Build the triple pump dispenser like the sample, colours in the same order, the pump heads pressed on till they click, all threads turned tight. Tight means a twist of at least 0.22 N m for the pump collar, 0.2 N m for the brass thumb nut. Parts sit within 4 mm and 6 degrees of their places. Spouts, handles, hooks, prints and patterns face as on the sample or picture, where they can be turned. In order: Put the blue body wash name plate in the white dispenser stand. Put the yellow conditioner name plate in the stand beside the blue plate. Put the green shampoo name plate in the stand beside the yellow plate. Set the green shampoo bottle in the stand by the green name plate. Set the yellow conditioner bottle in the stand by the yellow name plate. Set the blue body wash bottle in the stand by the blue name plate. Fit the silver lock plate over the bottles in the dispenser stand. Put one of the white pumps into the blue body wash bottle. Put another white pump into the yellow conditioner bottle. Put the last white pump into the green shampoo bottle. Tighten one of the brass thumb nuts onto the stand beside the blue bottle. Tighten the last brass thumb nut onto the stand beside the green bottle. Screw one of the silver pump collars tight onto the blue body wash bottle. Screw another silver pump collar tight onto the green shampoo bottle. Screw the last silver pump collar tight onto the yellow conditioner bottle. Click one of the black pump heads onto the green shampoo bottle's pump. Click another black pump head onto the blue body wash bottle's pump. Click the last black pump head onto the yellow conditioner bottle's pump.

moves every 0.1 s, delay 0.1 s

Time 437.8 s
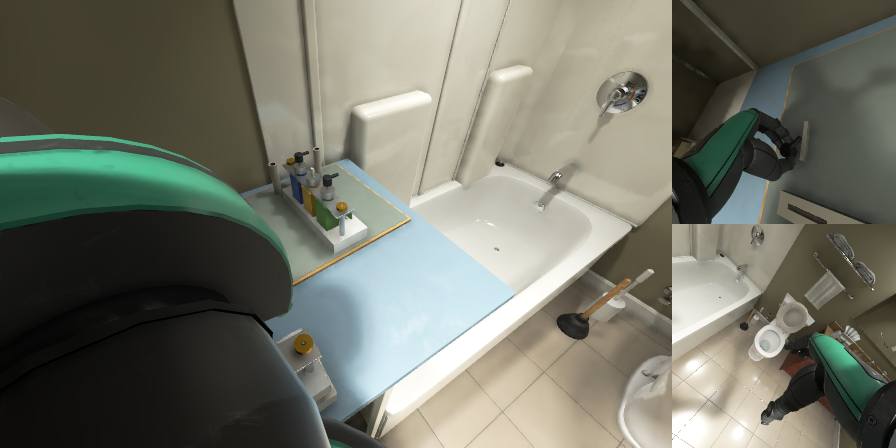C543 R650515218500600499575501566096t515488623i521606624m504606625r487607622l472604602e606531155 L405629340500600501593500463015t515469624i524438625m506439625r490459557l478459552e412504304 E550542

L524479538500510500500t501485495
L526479540500510500500m500508497r500499499
L527480541500510500500t501484495i498508498r500499499
L527480540500510500500r500499499
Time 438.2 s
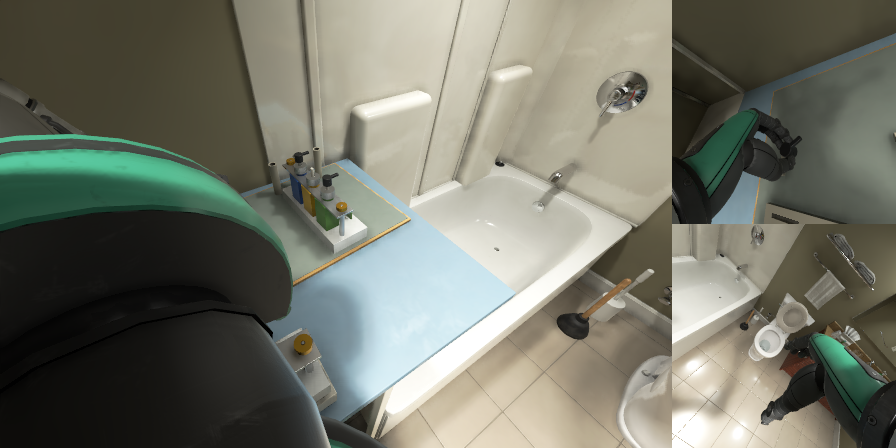C543 R650515218500600499575501566096t515488623i521606624m504606625r487607622l472604602e606531155 L416620357499600501587501450015t515469624i524438625m506439625r490458556l478458551e415501304 E550542

L529480538500510500500i498508497
L531479537500510500500m500509496
L533479535501510500500
L535479533501511499500
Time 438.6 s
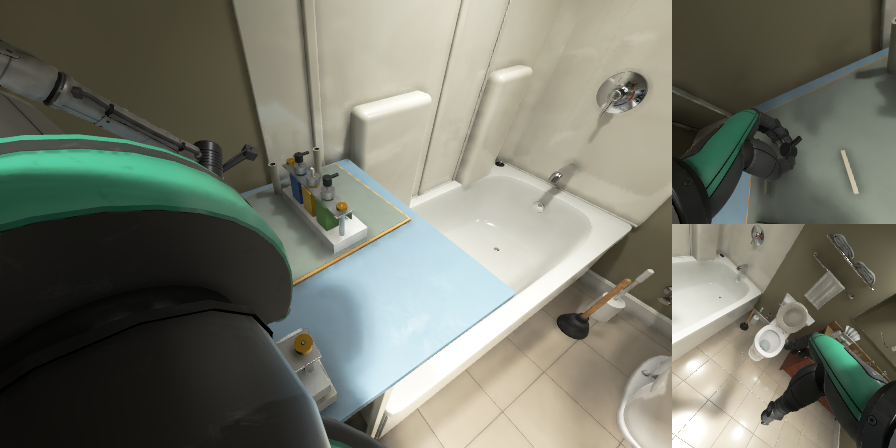C543 R650515218500600499575501566096t515488623i521606624m504606625r487607622l472604602e606531155 L429611374499600500578501438015t515469624i523438625m506439625r490458556l478458551e416502308 E550542

L537479530500511499500
L539479528500510500500
L540479525501510500500
L542479522501510499500
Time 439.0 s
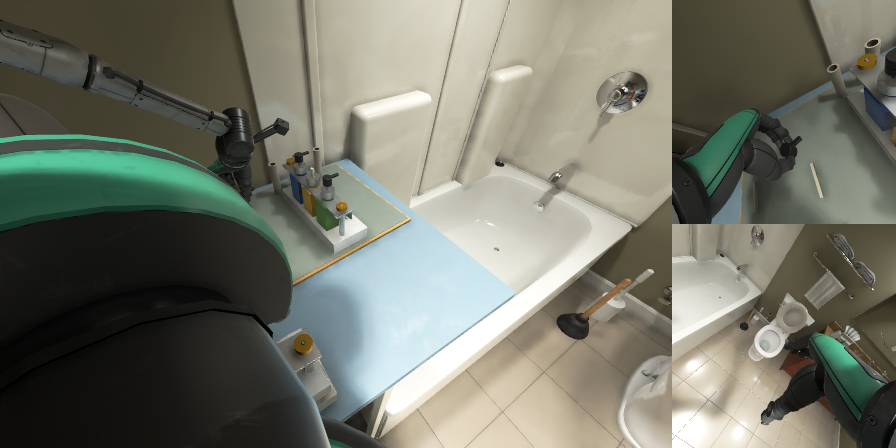C543 R650515218500600499575501566096t515488623i521606624m504606625r487607622l472604602e606531155 L445602386499600500568501426015t515469624i523438625m507439625r490458556l478458551e417505313 E550542

L544479520500510499500
L545480518500510500500
L545480517501510500500
L544481516501510500500e509521519
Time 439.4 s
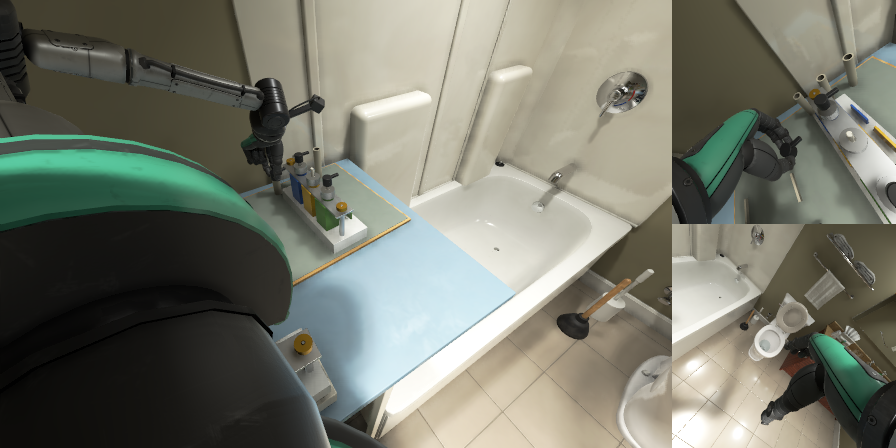C543 R650515218500600499575501566096t515488623i521606624m504606625r487607622l472604602e606531155 L464593395499600500556501417015t515469624i523438625m507439625r490458556l478458551e419512319 E550542

L543483516500510499500
L538488514500509499500
L526499510501506500500
L514508505501504500500
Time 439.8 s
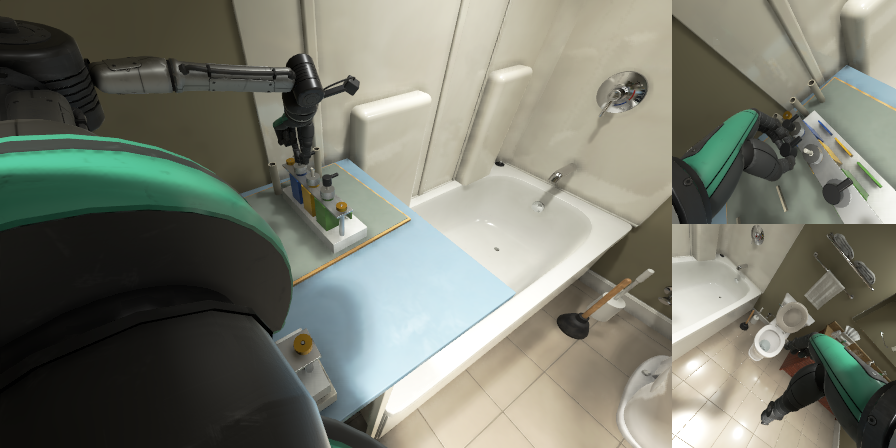C543 R650515218500600499575501566096t515488623i521606624m504606625r487607622l472604602e605531155 L481586401500600501544501410015t515469624i523438625m507439625r490458556l478458551e423524328 E550542

L506507502
hold
hold
hold
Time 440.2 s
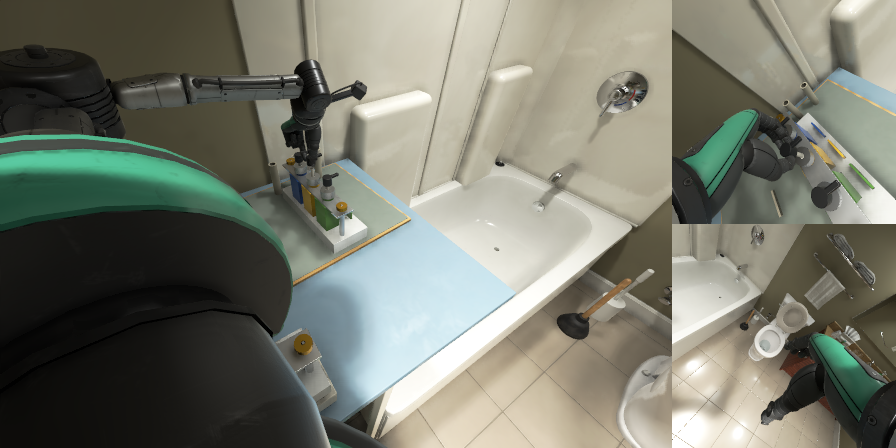C543 R650515218500600499575501566096t515488623i521606624m504606625r487607622l472604602e606531155 L484589402500600501542501409015t515469624i523438625m507439625r490458556l478458551e425530330 E550542

L501504500500501499500
L501509500
L500508501500501500500
L500505501
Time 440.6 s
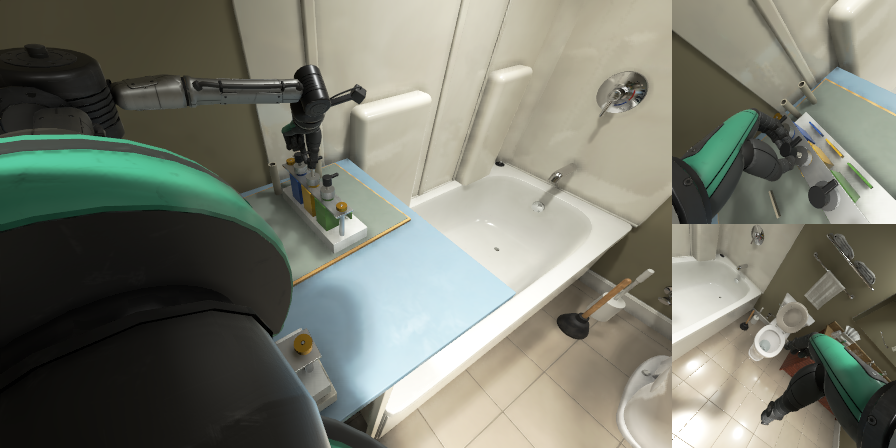C543 R650515218500600499575501566096t515488623i521606624m504606625r487607622l472604602e606531155 L484591403500600501541501409015t515469624i523438625m507439625r490458556l478458551e424530330 E550542

L499502500
L499501499
L500501498
L501501498
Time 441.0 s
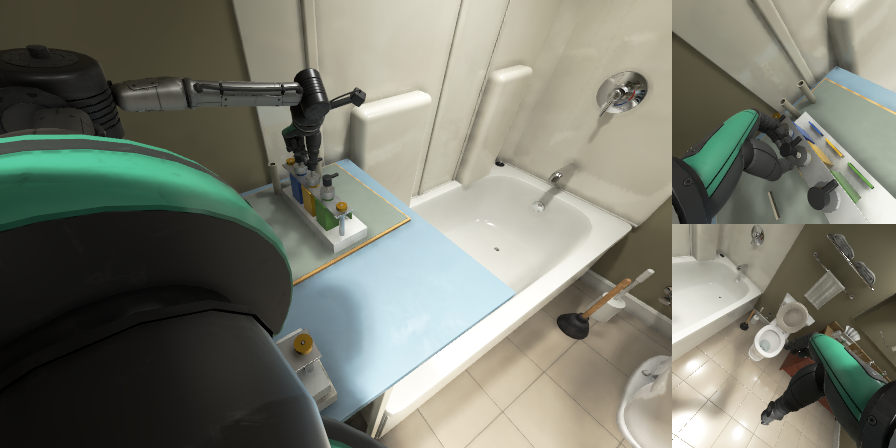C543 R650515218500600499575501566096t515488623i521606624m504606625r487607622l472604602e606531155 L484592403500600501540501408015t515469624i523438625m507439625r490458556l478458551e424530330 E550542

L502501499
L502501501
hold
L501501501
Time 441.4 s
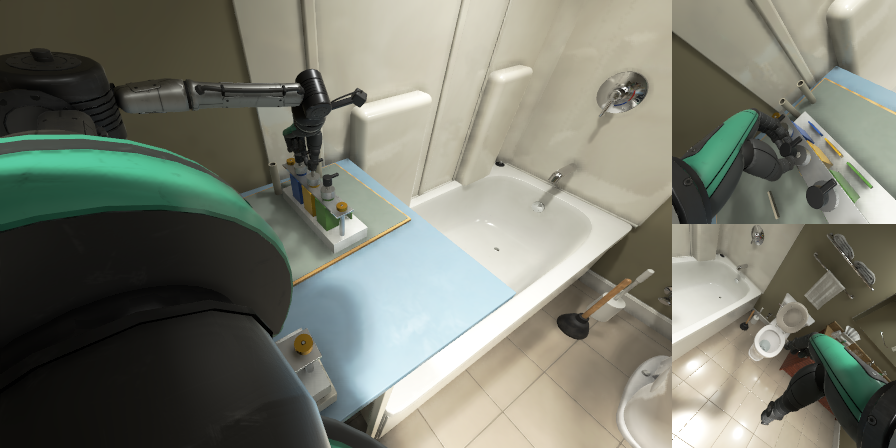C543 R650515218500600499575501566096t515488623i521606624m504606625r487607622l472604602e606531155 L484592403500600501540501409015t515469624i523438625m507439625r490458556l478458551e425531331 E550542

L500502501
L499503500
L500504500
L500505500
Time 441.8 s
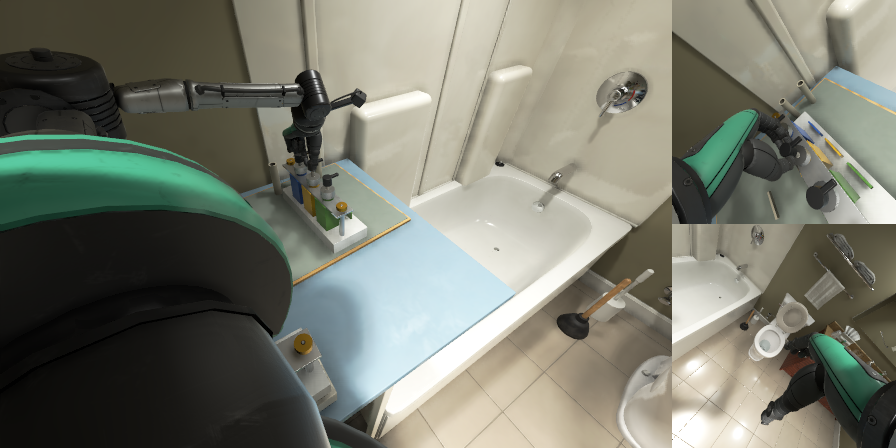C543 R650515218500600499575501566096t515488623i521606624m504606625r487607622l472604602e606531155 L484592403500600502540501409015t515469624i523438625m507440625r490458556l478458551e425531331 E550542

L500504500499500500500
L500504500i499507498m499509496
hold
hold
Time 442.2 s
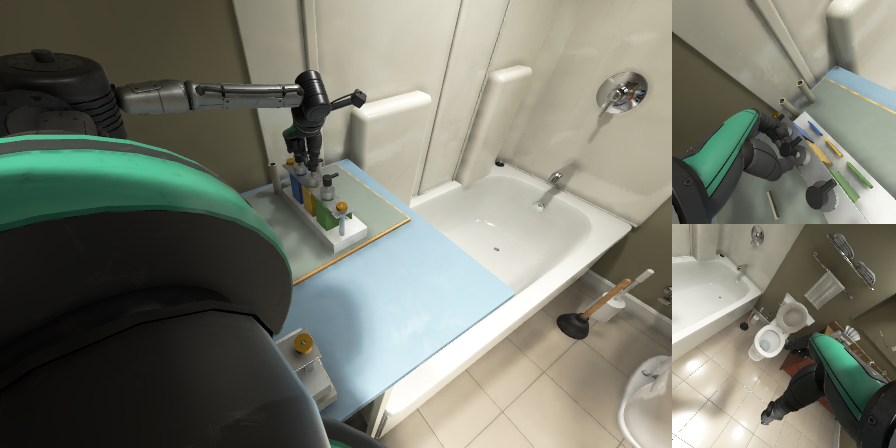C543 R650515218500600499575501566096t515488623i521606624m504606625r487607622l472604602e606531155 L484593403500600501540501409015t515469624i524438625m506440625r490458556l478458551e425531331 E550542

L500506500t503476491i499511497m499512495
L500508500500499501500t503471488i498513495m499514493
L500510500i498514495m500515493
L500511501
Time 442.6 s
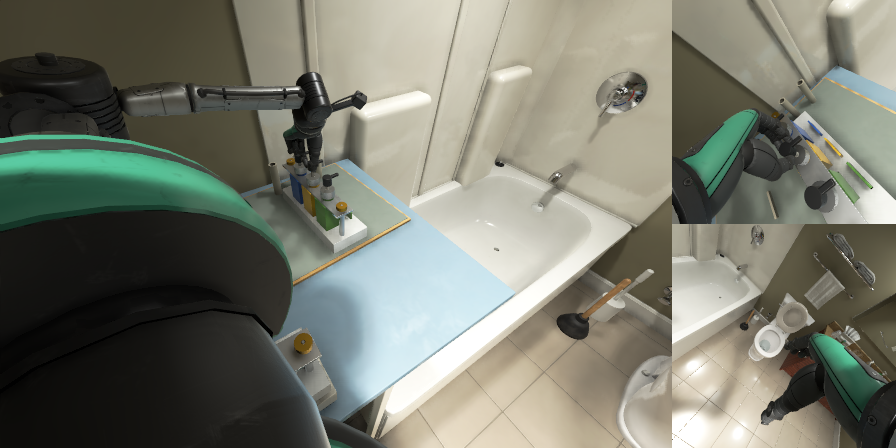C543 R650515218500600500575501566096t515488623i521606624m504606625r487607622l472604602e606531155 L484593403500600502541502409013t515468624i524439625m505441624r490458556l478458551e425532331 E550542

L500511501
L501512500
L501512500
Lt504471488m499514494
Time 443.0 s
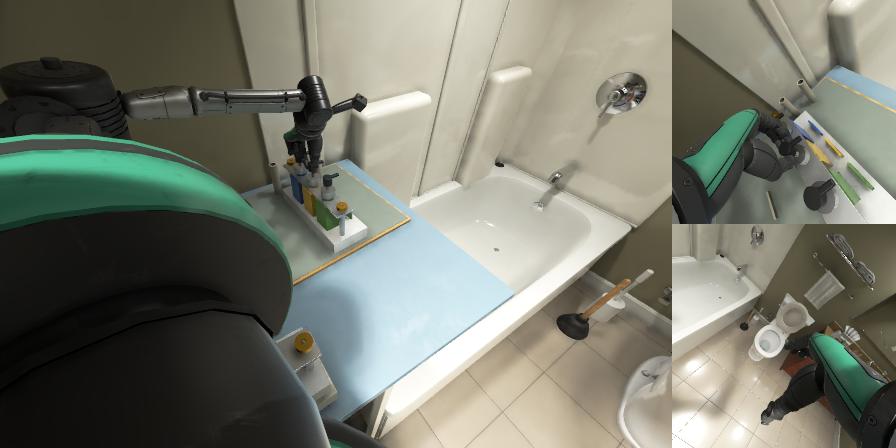C543 R650515218500600500575500566096t515488623i521606624m504606625r487607622l472604602e606531156 L484594403499600502541502409013t514467624i525439625m506440624r490458556l478458551e425533332 E550542

L501508501
L501506501
L501505501
hold
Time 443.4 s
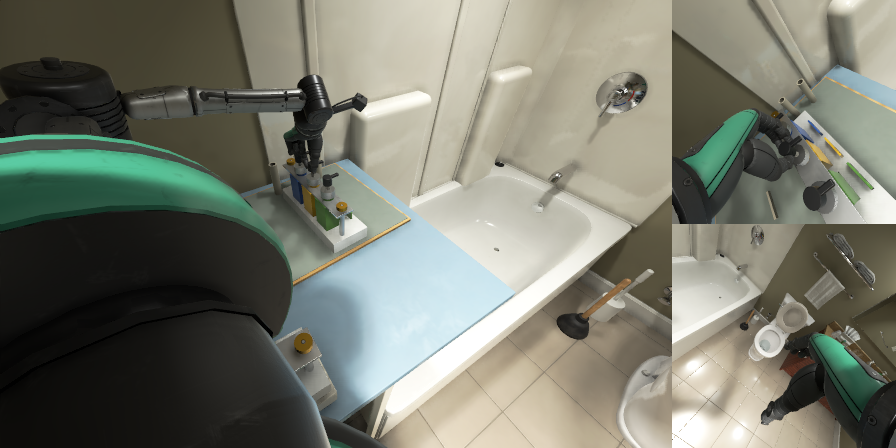C543 R650515218500600500575501566096t515488623i521606624m504606625r487607622l472604602e606531155 L484594403499600502541502409013t514467624i525439625m506440625r490458556l478458551e425533332 E550542

hold
L500503500501500497500t504474489m500513494
L500502500503500494500t504477491i497511496m500511495
L499502500504500493500t503480493i497510497m499510496
L499502499504500494500t502486495i498507498m499507497
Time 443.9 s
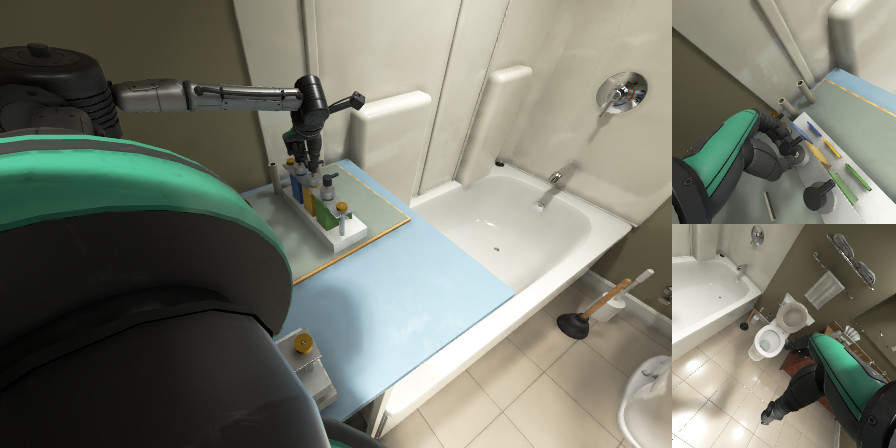C543 R650515218500600499575501566096t515488623i521606624m504606625r487607622l472604602e606531155 L484594403503600504541502409013t514467624i525439625m507440625r490458556l478458551e424528330 E550542

L500502499502500496500t501495499i500503499m500503499
Lt500501500i501500500m501500500
Lt500501500i501499500m501499500
L501502501500500500500t500501500i500498500m501498500
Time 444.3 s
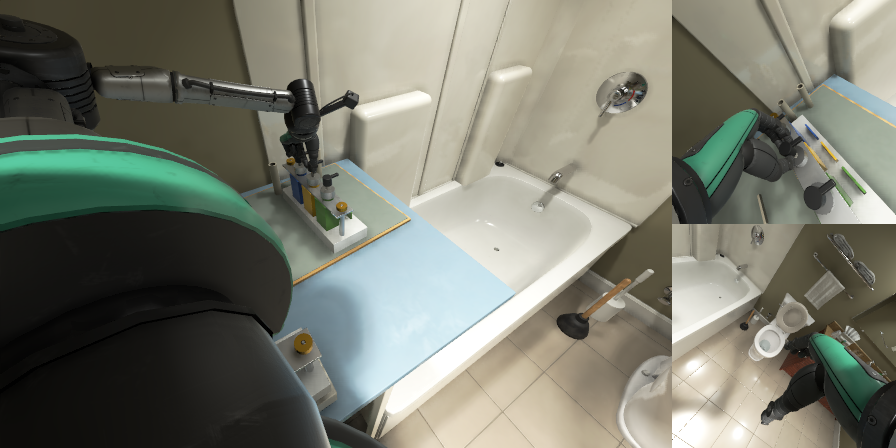C543 R650515218500600500575501566096t515488623i521606624m504606625r487607622l472604602e606531155 L484594403509599508541503409016t515469624i525438625m506439625r490458556l478458551e423523328 E550542

Lt500502500i500498500m500498500
Lt500504500i500496500m500495500r500501501l500501501
L500500500t501504500i499497500m500494500r500503503l500500503
Lm500496500r500502506l500501504
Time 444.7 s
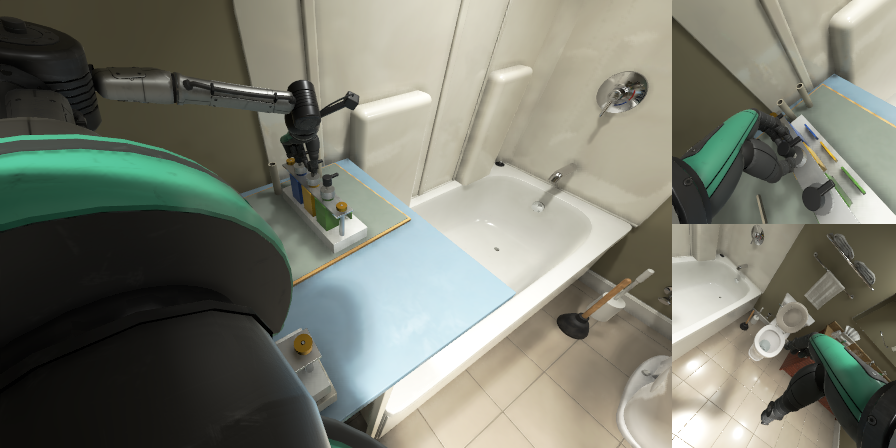C543 R650515218500600499575501566096t515488623i521606624m504606625r487607622l472604602e606531155 L484594403509599508541503409022t514472624i525435625m507436625r490458556l478458551e423524328 E550542

Li499499500l501503504
Lr500500503l501502504
Lr500500502l501501504
Lr500500502l500500502
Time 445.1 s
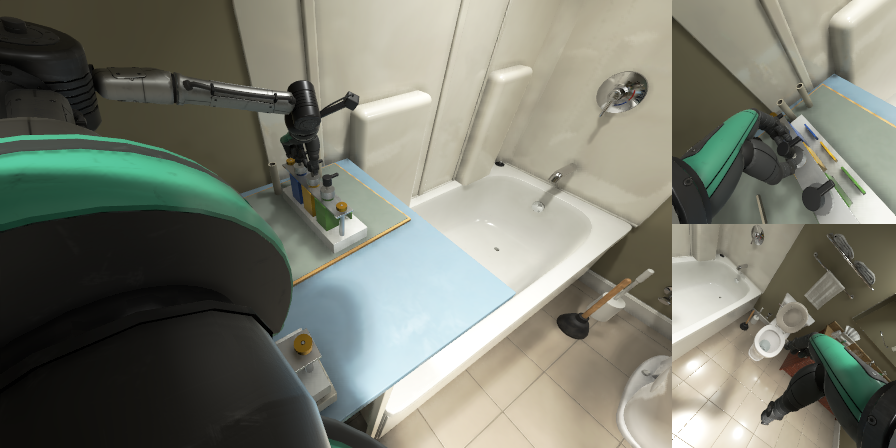C543 R650515218500600499575501566096t515488623i521606624m504606625r487607622l472604602e606531155 L484594403509599508541503409027t515474624i524433625m507432625r490460562l478461556e423524328 E550542

Lr500500502l500500502
Lr500500502
L500498500r500500502
L500490500
L500482500
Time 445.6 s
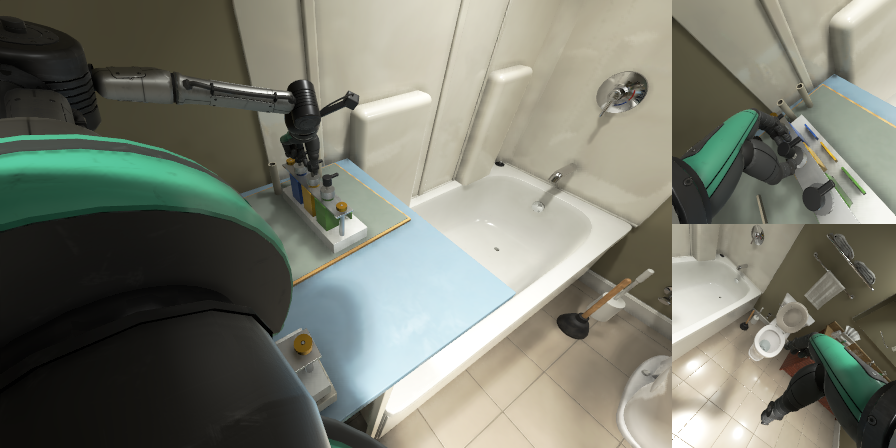C543 R650515218500600499575501566096t515488623i521606624m504606625r487607622l472604602e606531155 L484594403509599508541503409027t515475624i524432625m507432625r490460565l478461560e423524328 E550542

L501483499500500504500
L502490499499500508500e506509507
L502497500498500509500
L501500500499499507500
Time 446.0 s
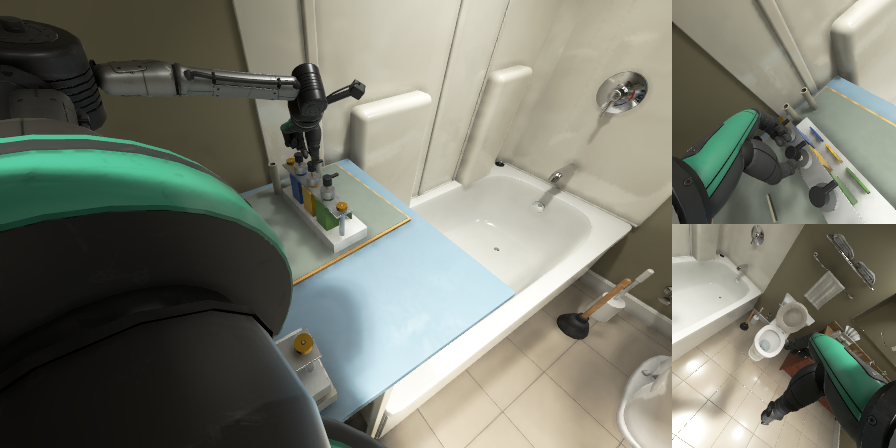C543 R650515218500600499575501566096t515488623i521606624m504606625r487607622l472604602e606531155 L485588402502600507541506409027t515475624i524432625m507432625r490460566l478461560e424524329 E550542

L500500500
L500500500500500501500
hold
Lt500499500i500503500m500502500
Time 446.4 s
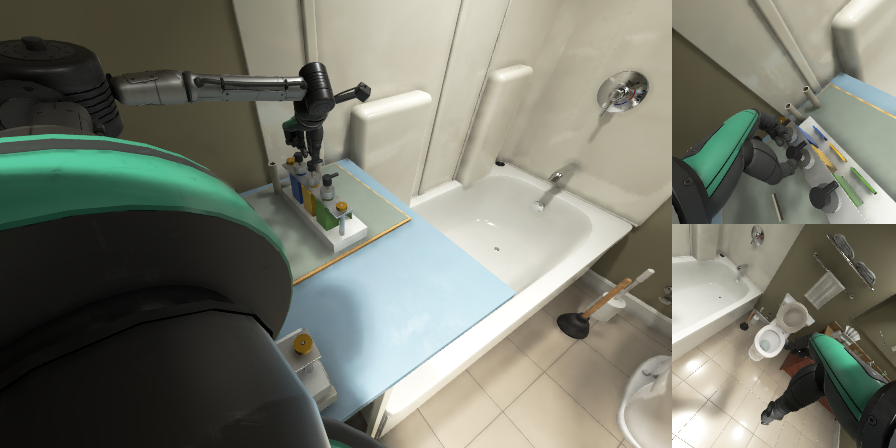C543 R650515218500600499575501566096t515488623i521606624m504606625r487607622l472604602e606531155 L485588402497600506542507409027t515475624i524432625m507432625r490460566l478461560e425528330 E550542

Lt500497500i500505500m500504500
L500500500i500505500m500504500
Lt500497500i500505500m500504500
Lt500497500i500505500m500504500
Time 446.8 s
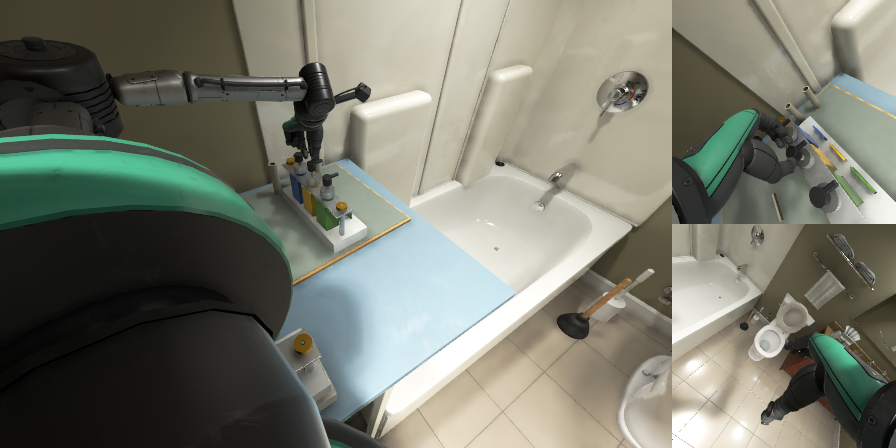C543 R650515218500600499575501566096t515488623i521606624m504606625r487607622l472604602e606531155 L485588402497600506541507409020t515472624i524437625m507436625r490460566l478461560e425528330 E550542

Li500505500m500504500
Lt500497500i500504500m500504500
Lt500497500m500504500
Lt500497500m500504500
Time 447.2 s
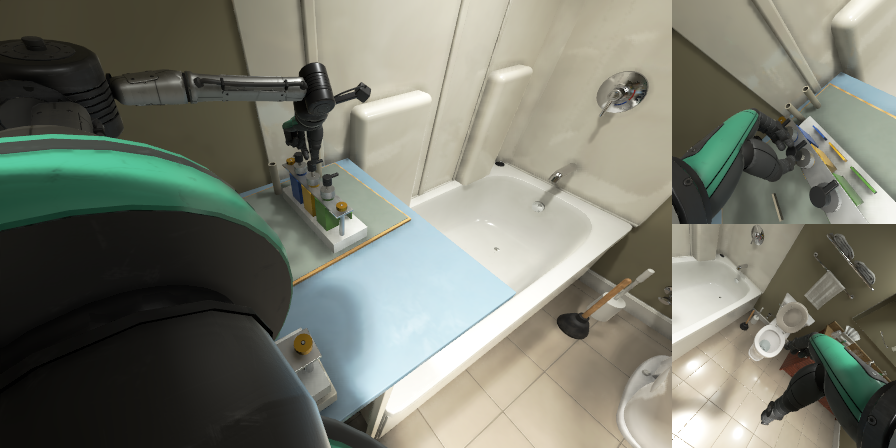C543 R650515218500600499575501566096t515488623i521606624m504606625r487607622l472604602e606531155 L485588402497600506541507409012t515469624i524443626m507441625r490460566l478461560e425528330 E550542

Lt500497500
Lt500497500
Lt500497500
Lt500499500i500501500m500501500
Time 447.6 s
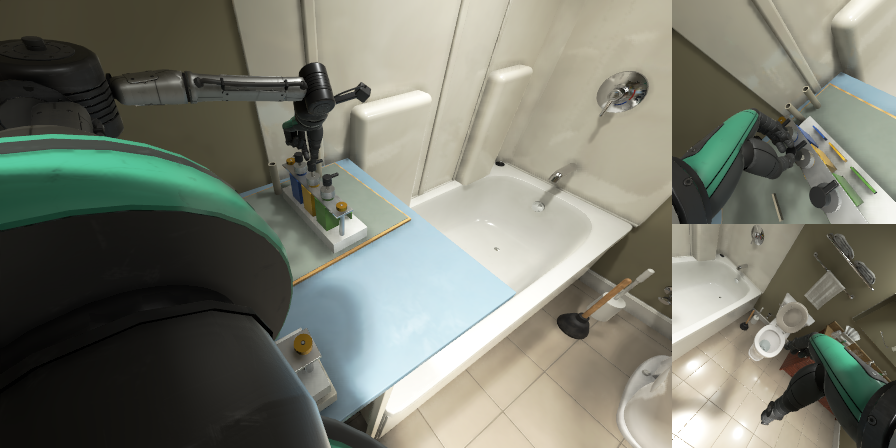C543 R650515218500600499575501566096t515488623i521606624m504606625r487607622l472604602e606531155 L485588402497600506541507409007t516465624i524444625m507444625r490460566l478461560e425528330 E550542

Lt500495499i499504499m499503499r500499499l501500499
Lt499500500i500501500m499500500r500499500l501500500
L500503500t500496499i499502499m500501499l500500499
L500505500t500501501i500498501m500498501r500500501l500500501
L500507500t500499500i500500499m500501500l500499500
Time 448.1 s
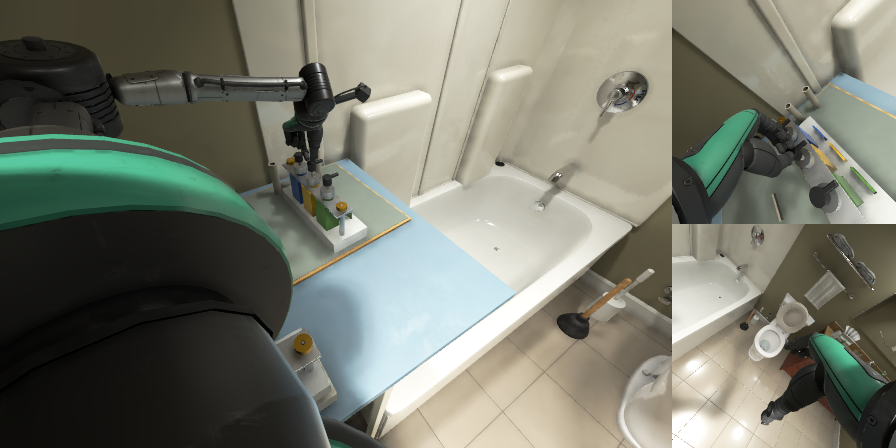C543 R650515218500600499575501566096t515488623i521606624m504606625r487607622l472604602e606531155 L485588402497600506541507409002t515462624i524446625m506445625r490459565l479461559e425528330 E550542

L500508500t500494498i500502499m500503499r500500498l500500498
L499511500t500501501i501497501m500499501r499500500l500501500
L499515500t500502501m500497501r500500501l500500501
L499519501i501496502l500500501
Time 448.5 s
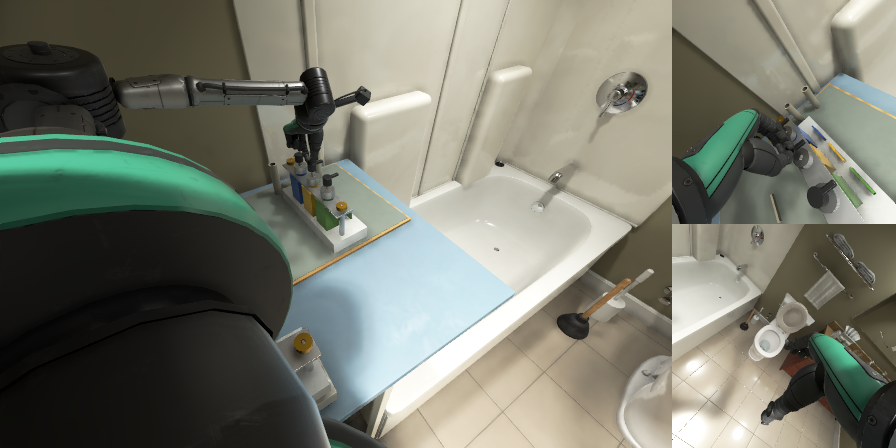C543 R650515218500600500575500566096t515488623i521606624m504606625r487607622l472604602e606531156 L485589403497600507541508409000t515460623i523447624m506447624r490459565l479461558e425529331 E550542

L499521501t500503501i501495501m501496502
L498521501i501494502
L498516501t500504502m501495503
L498511501i501494503m501495504
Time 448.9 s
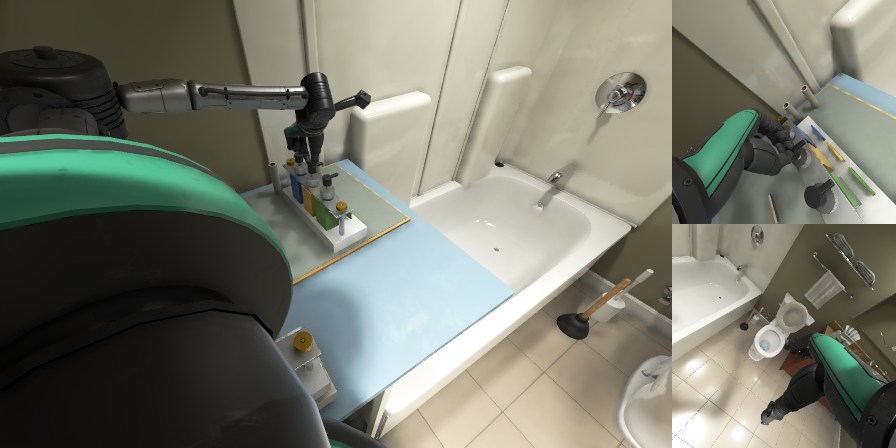C543 R650515218500600500575500566096t515488623i521606624m504606625r487607622l472604602e605531156 L485590403497600508542508409000t515460624i523447624m506446623r490459566l479461560e425531332 E550542

L498505501t500505502i501493502
L498500501t500506502m500495504
L499496501t500507501i501493501m500493503
L499496500t500508499i500492500m500486502
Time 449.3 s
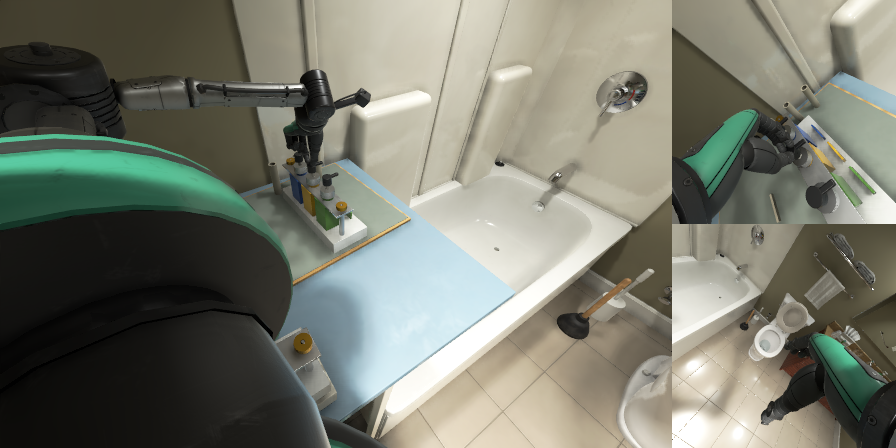C543 R650515218500600499575501566096t515488623i521606624m504606625r487607622l472604602e606531155 L485590402497600507541507409005t515464625i524442626m507445625r490459566l478461560e425529331 E550542

Lt500510499i500491499m500485499
Li500494499m500493498
hold
Lt500501500m500502499
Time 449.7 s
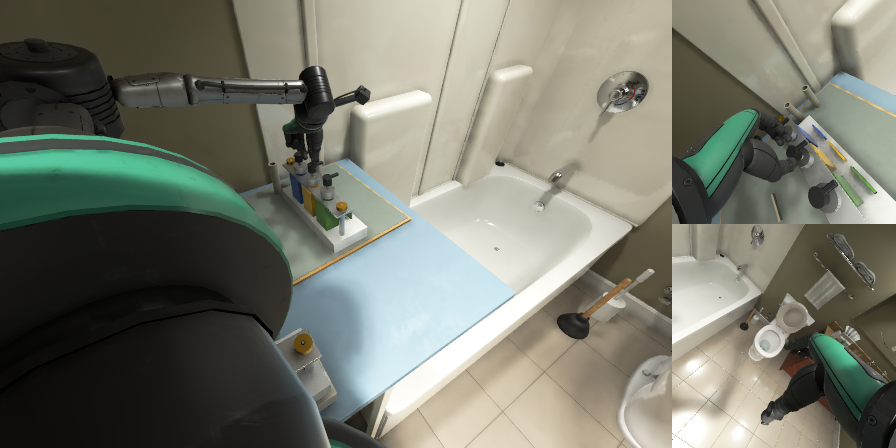C543 R650515218500600499575501566096t515488623i521606624m504606625r487607622l472604602e606531155 L485589402497600506541507409028t515474625i524432625m507430626r490459566l478461560e425529331 E550542

hold
hold
hold
L500504501498497499500
L500510502497494498500
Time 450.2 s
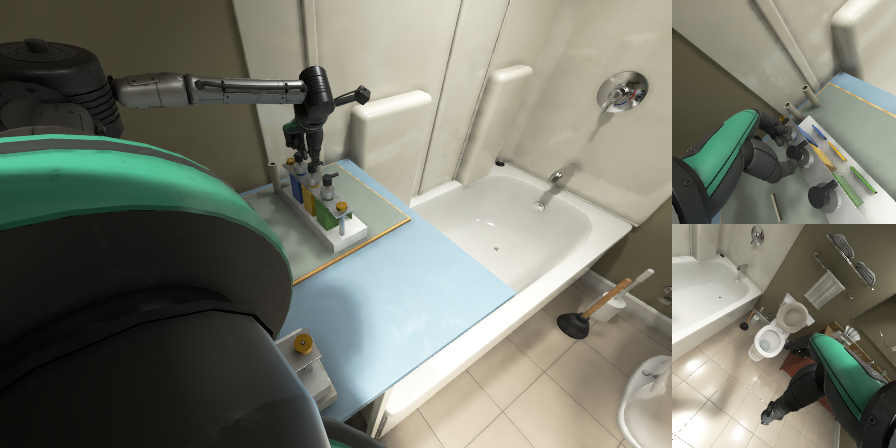C543 R650515218500600499575501566096t515488623i521606624m504606625r487607622l472604602e606531155 L485589402497600506542507409028t515475625i524432625m507432625r490459566l478461560e425529331 E550542

L500512502497493498500
L499511502497493499500
hold
L500502500499499500500
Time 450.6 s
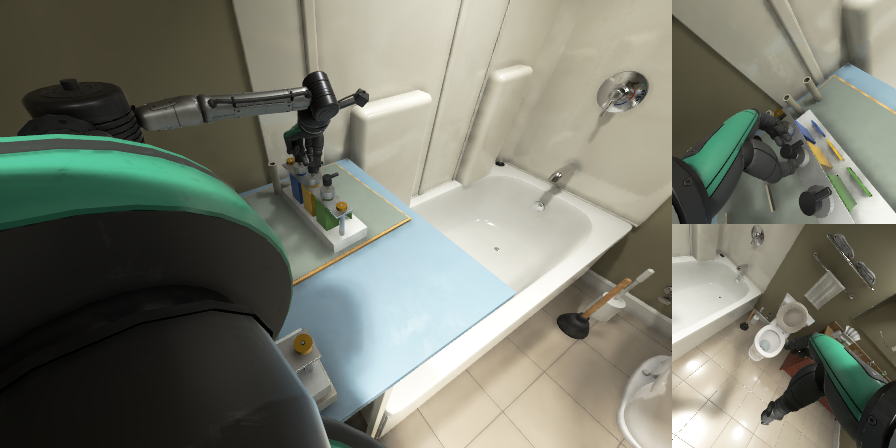C543 R650515218500600499575501566096t515488623i521606624m504606625r487607622l472604602e606531155 L484594403499600501551501414028t515475625i524432625m507432625r490459566l478461560e426539332 E550542

hold
Lt500496500i500503500m500502500
Lt500494500i500505500m500505500
Lt500494500i500505500
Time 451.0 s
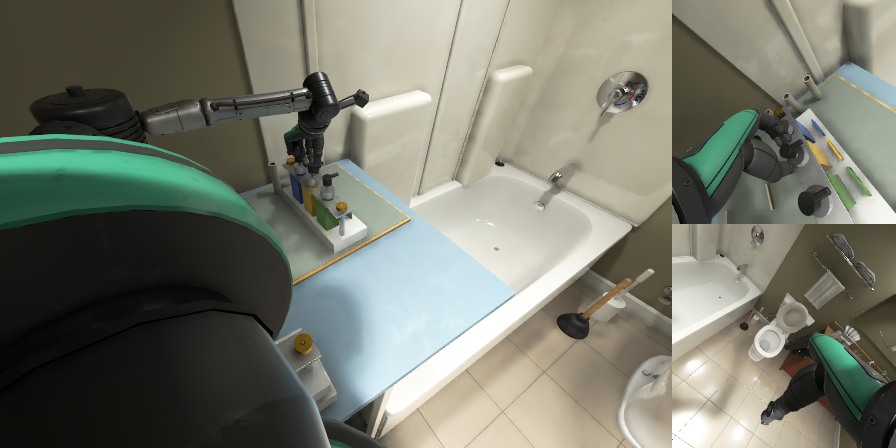C543 R650515218500600499575501566096t515488623i521606624m504606625r487607622l472604602e606531155 L484594403499600501551501414025t515473625i524433625m507433625r490459566l478461560e427541333 E550542

Lt500497500i499505500m500505500
Lt500500499i499505500m500505500
Li500505500m499500500
Lt500494498i500501499m500501499
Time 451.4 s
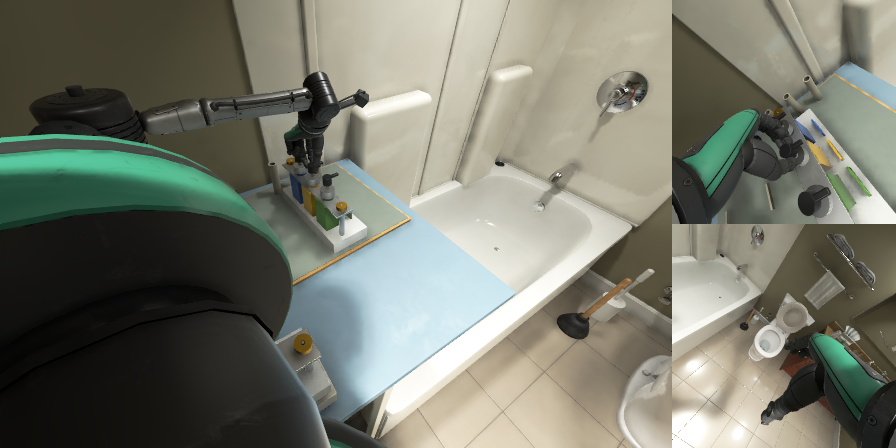C543 R650515218500600499575501566096t515488623i521606624m504606625r487607622l472604602e606531155 L484594403499600501551501414018t515472625i524439626m507438626r490459566l478461560e427541333 E550542

Lt501487498i499502499m500503499r500500498l500500499
Lt501485497i499503498m500505498r500500497l501500497
Lt501488497i499505499
Lm500506498r500500497l501499497
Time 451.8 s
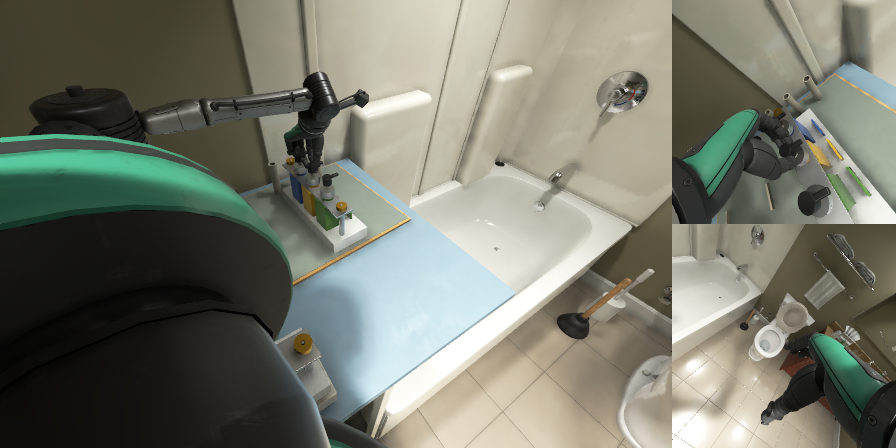C543 R650515218500600499575501566096t515488623i521606624m504606625r487607622l472604602e606531155 L484594403499600501551501414016t515469625i524438625m506437625r490459564l479461558e427541333 E550542

Lr500500497
Li499505498l500500498
Lr499500497l500500498
hold
Lr500499497l500499498
L500498500
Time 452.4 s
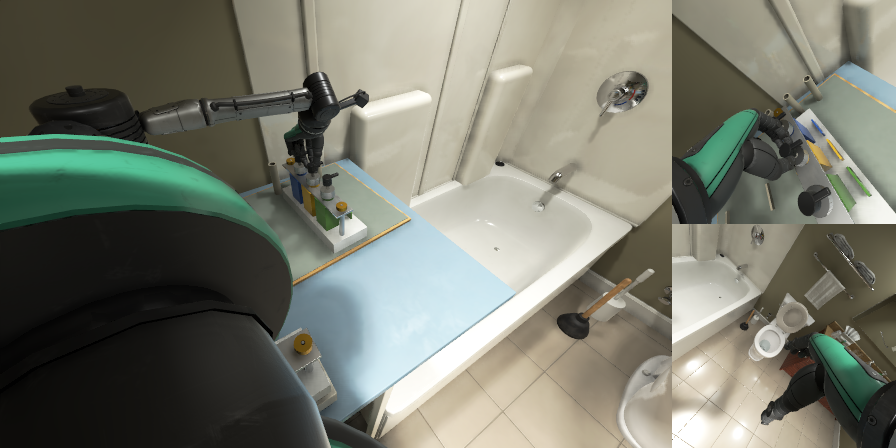C543 R650515218500600499575501566096t515488623i521606624m504606625r487607622l472604602e606531155 L484594403499600501551501414016t515469625i524439625m507438625r490460560l479460554e427541333 E550542

hold
L500498500r500499498l500499498
L500498500500499499500t501487496m499506497
L499499501495496497500t501486496i499506498m499507497r499499499
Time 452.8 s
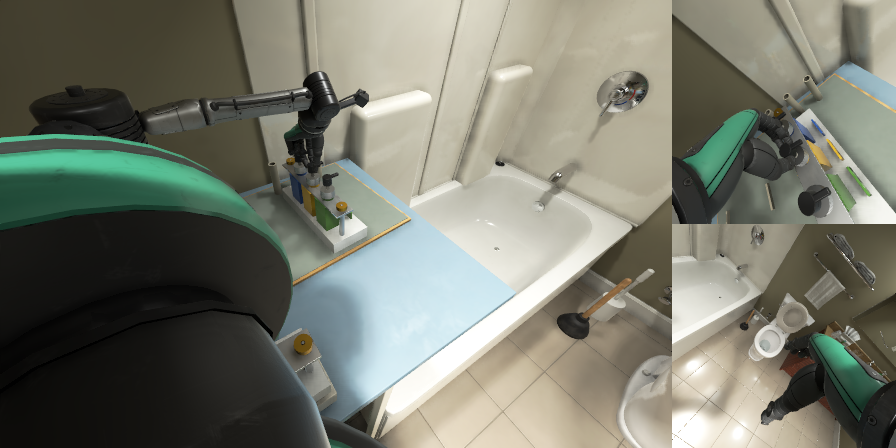C543 R650515218500600499575501566096t515488623i521606624m504606625r487607622l472604602e606531155 L485594403499600500551501414016t515469625i524439625m507437626r490458557l479459552e427541332 E550542

L498501502490492495500r499499499
L499501501493491496500
L500501500497491498500
hold
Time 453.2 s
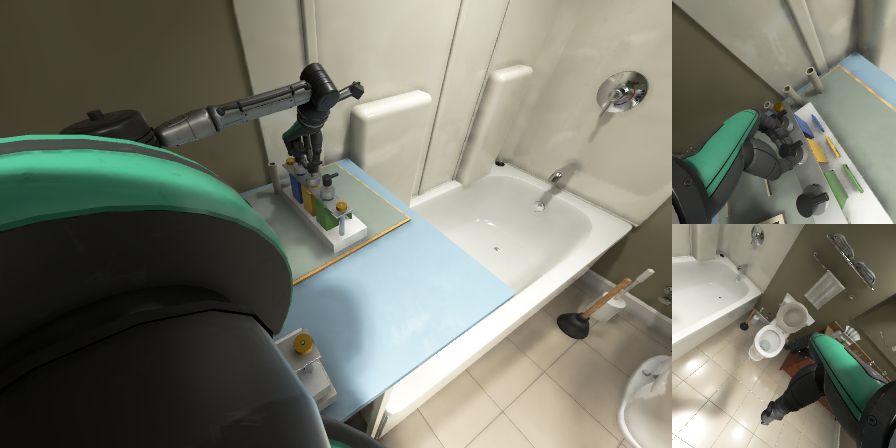C543 R650515218500600499575501566096t515488623i521606624m504606625r487607622l472604602e606531155 L484594403506599492560490421015t514469624i523440625m506438625r490457556l478458551e429548334 E550542

L500500499500498500500
Lt503485495m500507497
hold
Lt502488497i499504499m500506498
Lt501496499i500502499m500502499
Lt500501500i500499500m500499500
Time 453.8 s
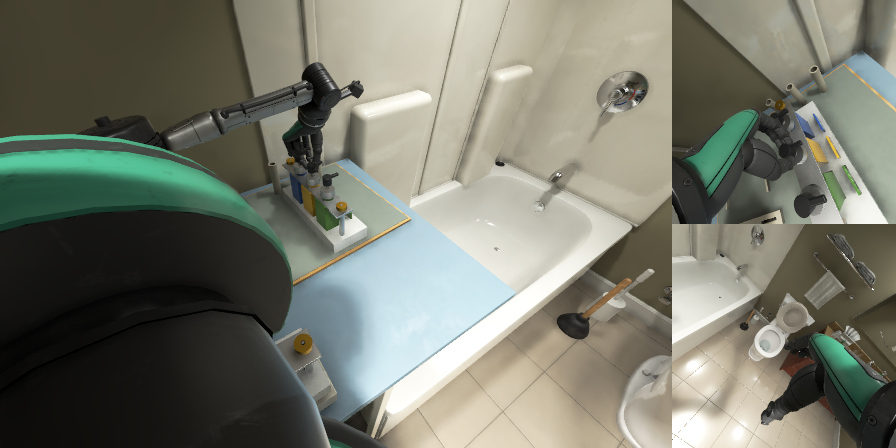C543 R650515218500600499575501566096t515488623i521606624m504606625r487607622l472604602e606531155 L484594403506599492563490423017t514470625i524439625m506437625r490457556l478458551e430550334 E550542

Lt500501500m500499500
Lt500502500i500498500m500498500
Lt500502500i500497500m500498500
Lt500505500i500494500m500495500r500501501l500501501
Lt501504500r501503503
Lr500502506l500501504
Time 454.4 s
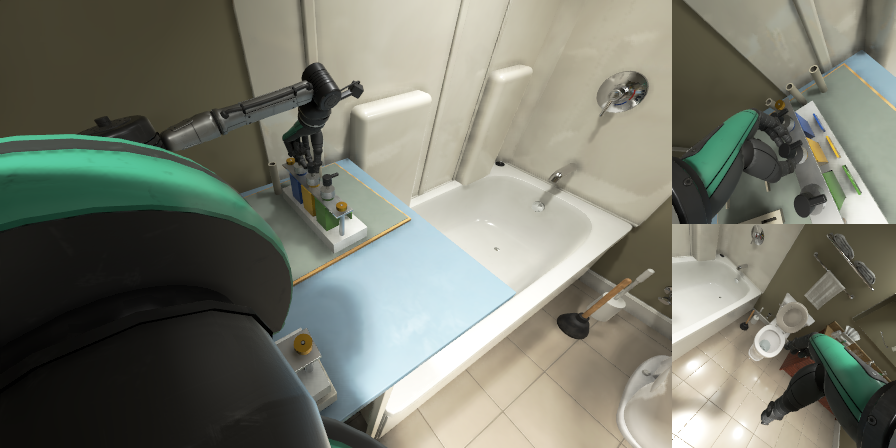C543 R650515218500600499575501566096t515488623i521606624m504606625r487607622l472604602e606531155 L484594403506599492563489423026t514474625i524434625m506433625r490458556l478459551e430550334 E550542

hold
L500498500r500500503l501501506
L499487500r500500502
L497475503r500500502l501501504
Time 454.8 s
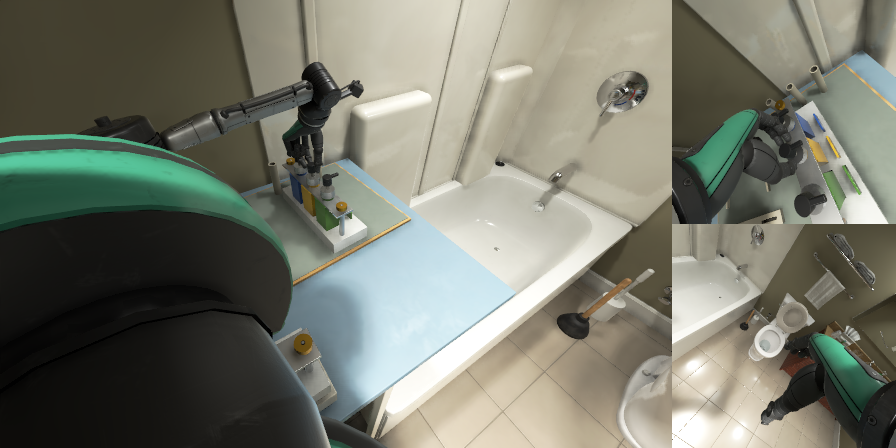C543 R650515218500600499575501566096t515488623i521606624m504606625r487607622l472604602e606531155 L484593403506599491563489423029t515476625i524432625m506431625r490460562l478461557e430550334 E550542

L487471517r500500502
L476474531t500499500r500500502
L470479539r500500502
L468484542t500503500i500496500m500497500
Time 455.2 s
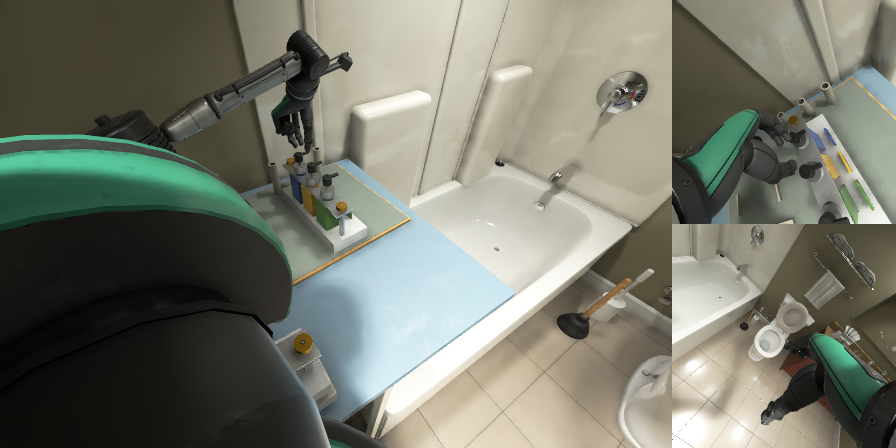C543 R650515218500600500575501566096t515488623i521606624m504606625r487607622l472604602e606531155 L477582412507599491563489423029t515475625i524432625m506431625r490460565l479461560e432549335 E550542

L468486543t500509500i500491500m500492500
L470487540t500510500i500490500m500490500
L477489531m500493500
L484492521
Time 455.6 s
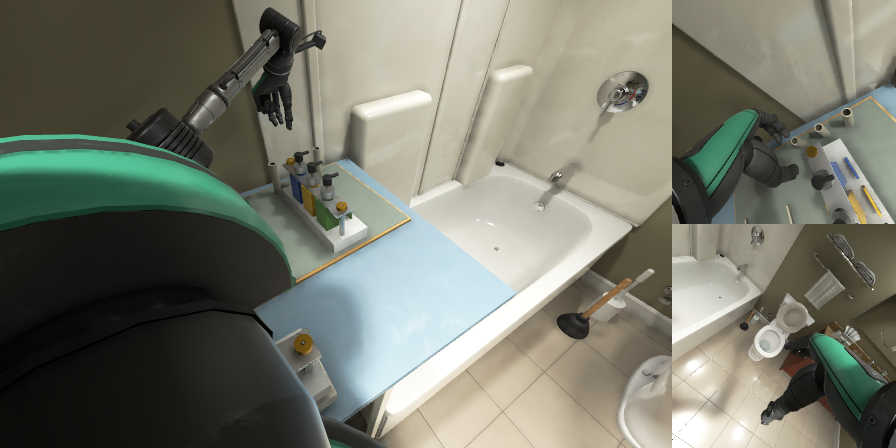C543 R650515218500600499575501566096t515488623i521606624m504606625r487607622l472604602e606531155 L463576429507599490563488423046t515484625i524422625m506422625r490460566l479461560e441551339 E550542

L492496511
hold
hold
hold
